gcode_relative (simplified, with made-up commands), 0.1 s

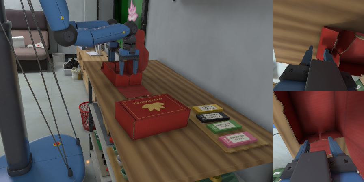R 481 -113 81, 1 -1 -100, 100 6 1, 67. L 468 203 62, 1 1 -100, 5 -100 -1, 40. Base. Camera 129 -1119 431, 35 85 -39, 94 -35 7

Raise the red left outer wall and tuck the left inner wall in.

T1 G91 G1 X0.0 Y0.0 Z0.0 A0.0 B0.0 C0.0 S65.6
T2 G91 G1 X-0.5 Y9.6 Z-6.9 A0.0 B0.0 C0.0 S40.0
